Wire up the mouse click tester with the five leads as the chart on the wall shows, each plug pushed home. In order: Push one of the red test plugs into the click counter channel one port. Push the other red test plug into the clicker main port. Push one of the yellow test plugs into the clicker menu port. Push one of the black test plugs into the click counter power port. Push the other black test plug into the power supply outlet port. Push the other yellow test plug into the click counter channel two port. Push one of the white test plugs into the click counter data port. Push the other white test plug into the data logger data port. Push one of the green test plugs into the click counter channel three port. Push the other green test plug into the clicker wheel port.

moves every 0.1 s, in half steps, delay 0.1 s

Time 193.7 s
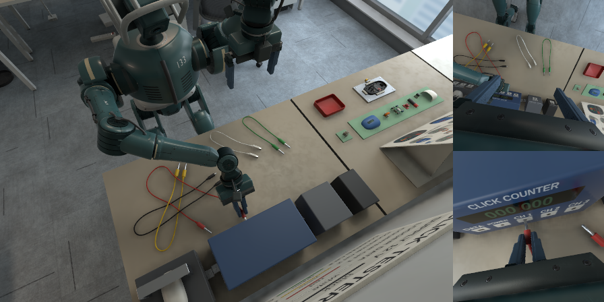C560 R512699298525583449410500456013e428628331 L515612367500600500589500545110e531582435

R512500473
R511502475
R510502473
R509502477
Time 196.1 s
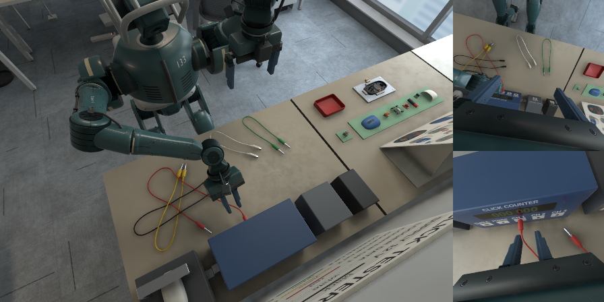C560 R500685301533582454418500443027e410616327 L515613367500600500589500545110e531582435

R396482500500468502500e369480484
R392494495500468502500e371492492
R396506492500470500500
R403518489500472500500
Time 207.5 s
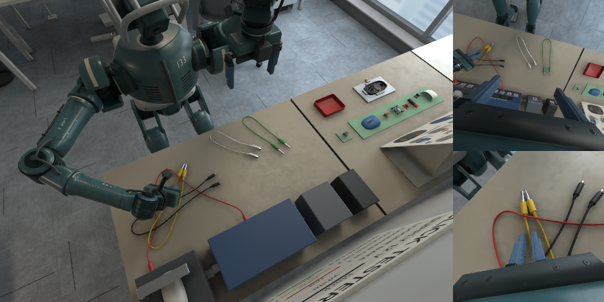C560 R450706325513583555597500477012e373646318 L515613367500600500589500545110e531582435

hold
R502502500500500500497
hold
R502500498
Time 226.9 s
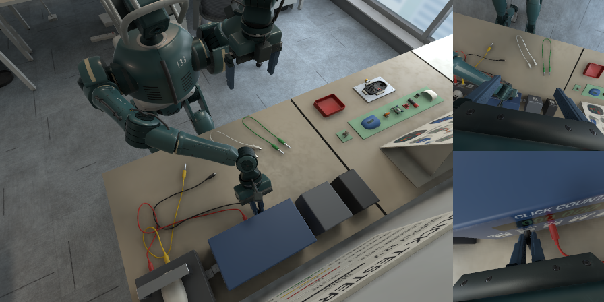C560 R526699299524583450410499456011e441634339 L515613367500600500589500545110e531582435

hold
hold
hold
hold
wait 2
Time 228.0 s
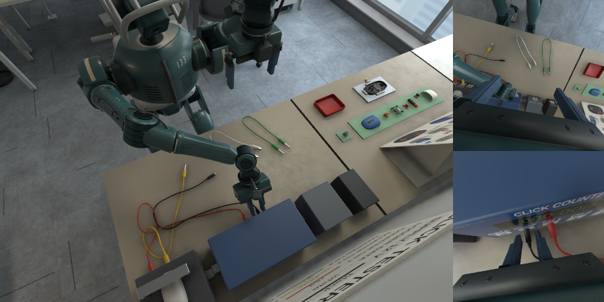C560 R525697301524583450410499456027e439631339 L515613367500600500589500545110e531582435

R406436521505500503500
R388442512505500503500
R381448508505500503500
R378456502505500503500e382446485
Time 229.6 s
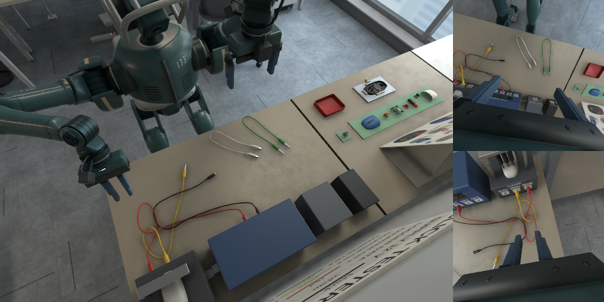C560 R419663301521589460411501455027e333623344 L515613367500600500589500545110e531582435

R427514494503500503500
R460512496
R487504497
hold
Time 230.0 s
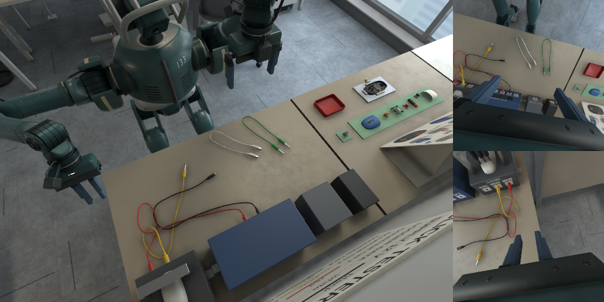C560 R406664300520590461411501455027e327632348 L515613367500600500589500545110e531582435

hold
hold
L500502498
L502504491498502498500
L504510483495504495500
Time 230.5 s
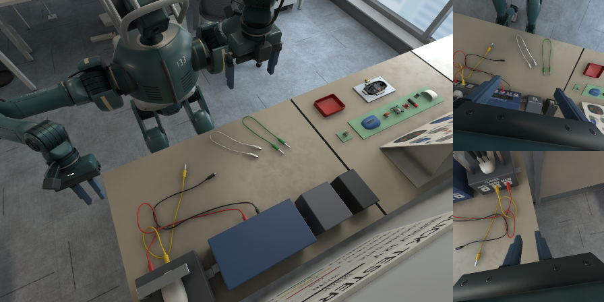C560 R406664300520590461410500455027e327631348 L515613366500600500589500545110e531582435

L507516474494506491500
L509520465492510490500
L509524459489512488500
L512528450486516485500e494500483
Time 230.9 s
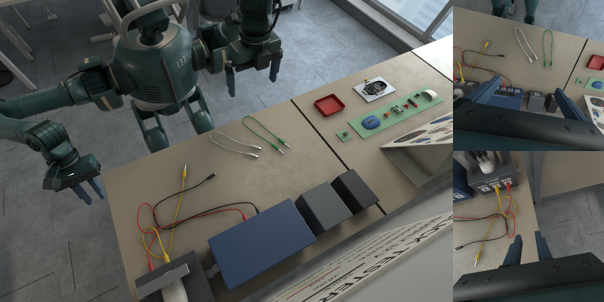C560 R406664300520590461410500455027e327631348 L516616361505600495591497541110e532583433

L512530442485520481500
L512532434483524477500
L511534428482530475500
L506536423482536473500e495506470
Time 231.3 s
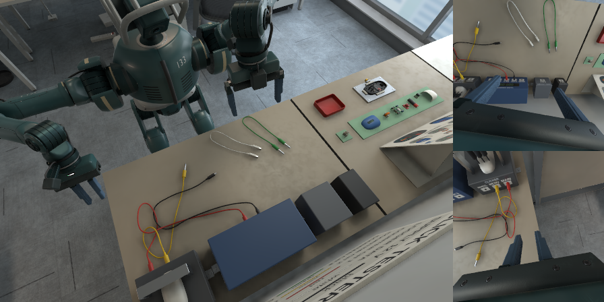C560 R406664300520590461410500455027e327631348 L520623346520596481596485525110e531584426

L500538416479540472500e493506469
L493538411479548468500e495508466
L480538408480556465500
L463538408480562464500
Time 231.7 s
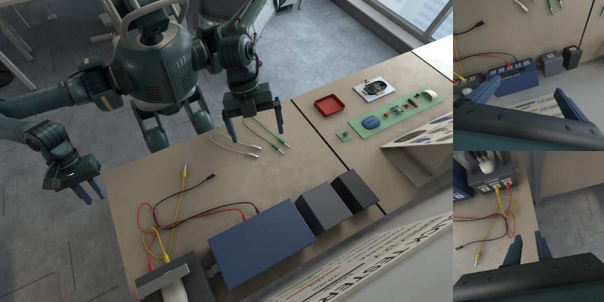C560 R406664300520590461410500455027e327631348 L520631330530587462595468501110e530585421

L445540410480568464500
L426542414480574464500e493518459
L407540422478578466500e491518459
L391536432474576475500e491522461
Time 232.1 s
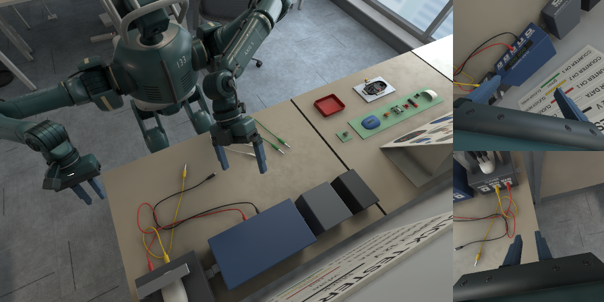C560 R406664300520590461410500455027e327631348 L506641308524570432567438459110e528590408

L381526442473570490500e492522463
R500500500 L379512453473560506500e492522465
L381494461472550523500e493522467
L388482467479544535500e491522469
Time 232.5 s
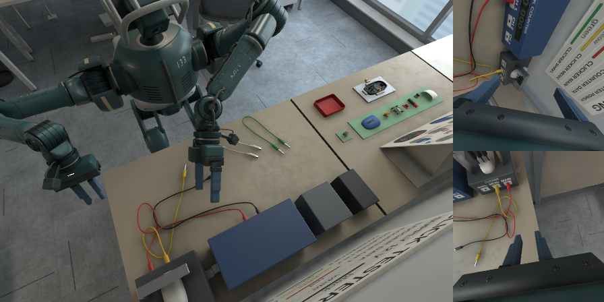C560 R406664300520590461410500455027e327632348 L480645295489553416540425448110e525595400

L395476478487542544500e491520469
L398478494496542546500e491522469
L402486509504544544500e492524471
L407492525511546541500e490526472
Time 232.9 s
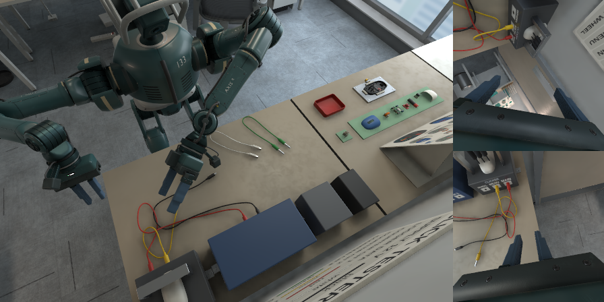C560 R406664300520590461410500455027e327631348 L460642291453538421544432441110e523598395

L413506544521550532500e488526472
L423518558528552523500e485526470
L432530570535554511500e483526471
L445542576538552498500e481526471
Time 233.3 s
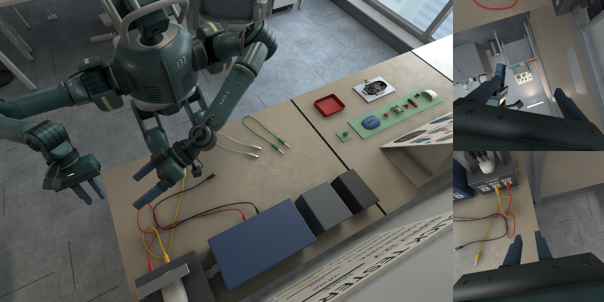C560 R406664300520590461410500455027e327632348 L440643299420531450532452419110e520603389

L465554573540544485500e478524474
L486562565537536473500e478522476
L502566557535528464500e479522478
L517568548534520458500e479520480
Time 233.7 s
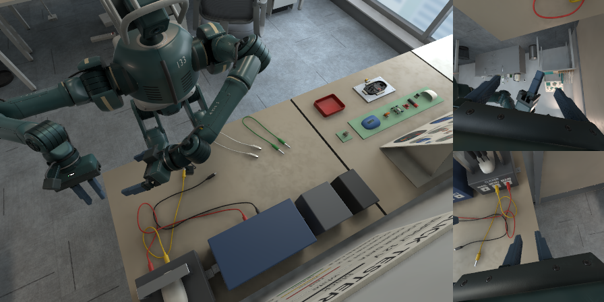C560 R406664300520590461410500455027e327631348 L431654315413548490498478402110e516609383

L531568538533512454500e480520482
L541564530530506450500e478518482
L552560521527500447500e478520482
L558552512522494444500e478518484
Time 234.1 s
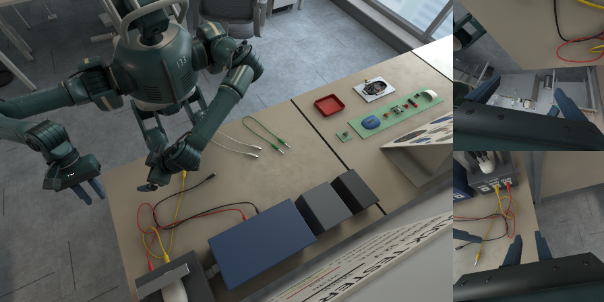C560 R406664300520590461410500455027e327631348 L437669324434574515486507401110e511613379

L562546505518490443500e479518486
L566538500514486444500e480518486
L565530496511482446500e481516488
L564522492507478447500e481514490
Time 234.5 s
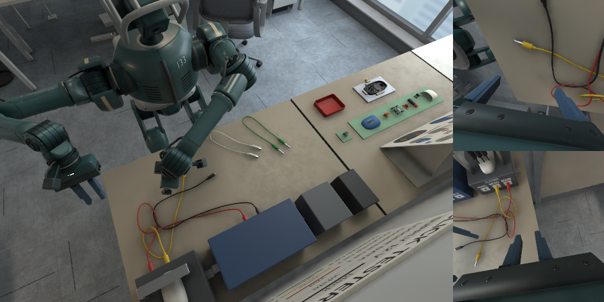C560 R406664300520590461410500455027e327631348 L453680326473593525503527404110e506618375

L560514493503478450500e484514491
L558508491502478452500e482514492
L553502490499478457500e484514491
L547498490498478462500e486512493
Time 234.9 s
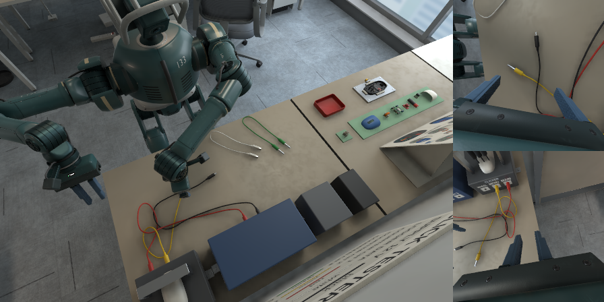C560 R406664300520590461410500455027e327632348 L465683324501597526527525407110e503620373

L543496491496480464500e487510495
L537494492495482468500e489510494
L530494495494484473500e490508494
L526494496495486477500e493506497
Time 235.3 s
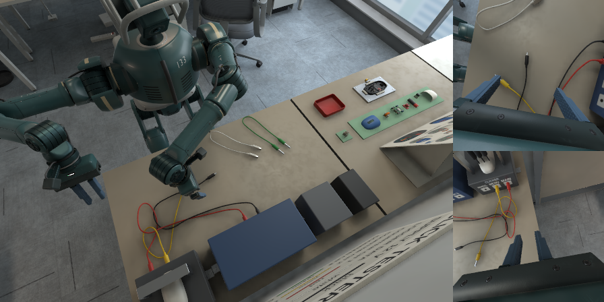C560 R406664300520590461410500455027e327631348 L474682322523594525547512413110e501623372

L520494496496488482500e493506497
L514494497497490486500e493504497
L510496498498494490500e496502499
L506498499499498494500e498502500
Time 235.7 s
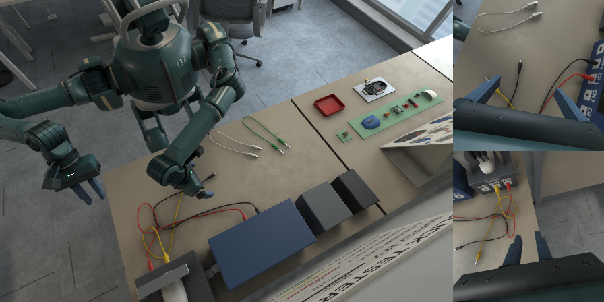C560 R406664300520590461410500455027e327631348 L479680322534591525556502417110e499624371

hold
hold
hold
B495500500
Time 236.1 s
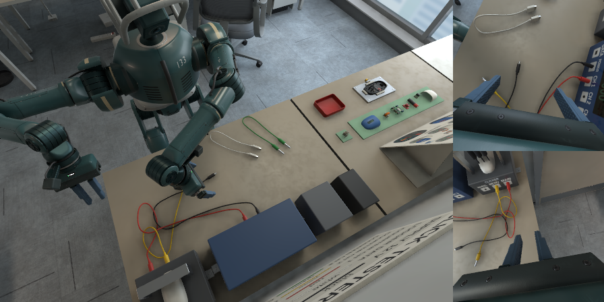C560 R406664300520590461410500455027e327632348 L480680322536590525557500418110e499624371

B484500500
B475499500
B475499500
B486499500
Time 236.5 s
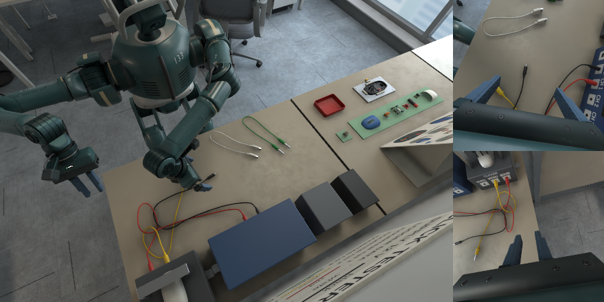C560 R402664307520590461410500455027e324631353 L476680328536590525557500418110e496624377

hold
hold
hold
hold
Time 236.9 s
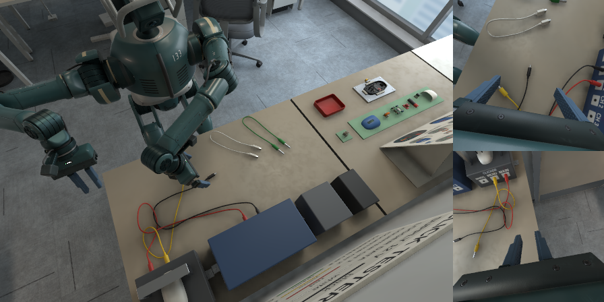C560 R401664308520590461410500455027e322632356 L475680330536590525557500418110e495624380

hold
L504512501500500500460
L507522505500500500460
L510528506500500500460
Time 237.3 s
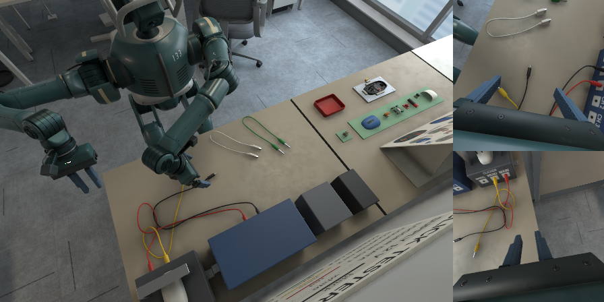C560 R401664308520590461410500455027e322632356 L476682330536590525557500418104e495625380

L511530506500500500460
L511530506500500500460
L511530506500500500460
L510530506500500500460
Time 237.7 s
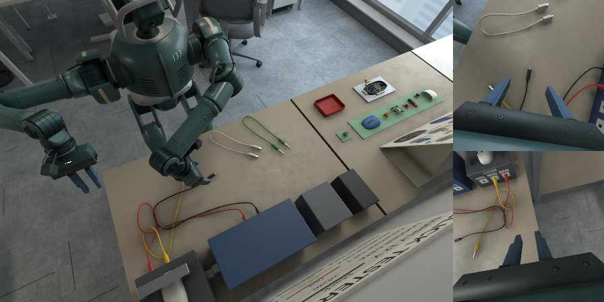C560 R401664308520590461410500455027e322632356 L478688331536590525557500418068e498627380

L510532506500498500463
L512530508
L512530508
L511530506
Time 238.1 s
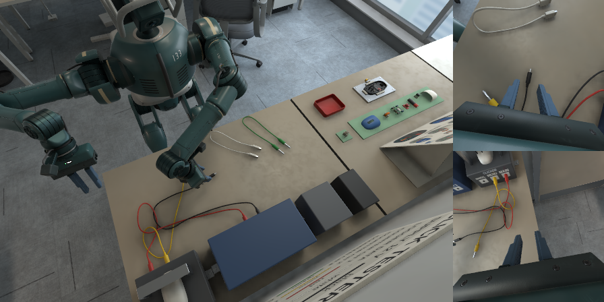C560 R401664308520590461410500455027e322632356 L481696333536590525558500418027e502630380

L511530506
L510530508
L510530508
L510528508
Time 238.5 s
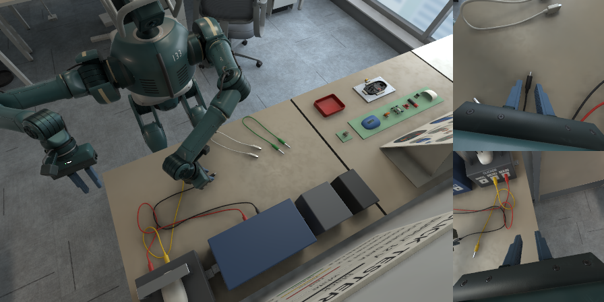C560 R401664308520590461410500455027e322632356 L483703335536590525558500418026e505633380

L510522506
L507512505
hold
hold
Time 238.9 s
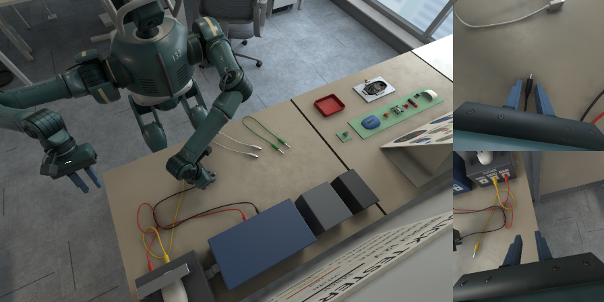C560 R401664308520590461410500455027e322631356 L484705335536590525558500418026e506633380

hold
L505510503502500500474
hold
hold
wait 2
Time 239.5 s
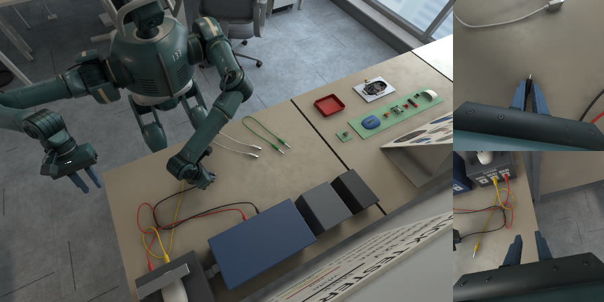C560 R401664308520590461410500455027e322632356 L485705335536590525558499418011e506633380

hold
L503504505
L515476505502504502500
L534444505500510500500
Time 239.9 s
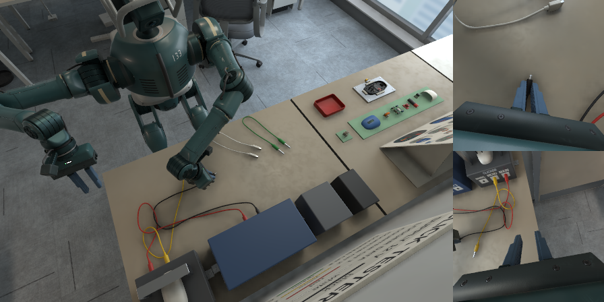C560 R401664308520590461410500455027e322632356 L485705336536590525557500418011e507633380

L567434508498524500500
L601444513500538500500
L620458515502544500500
L623470518502546500500
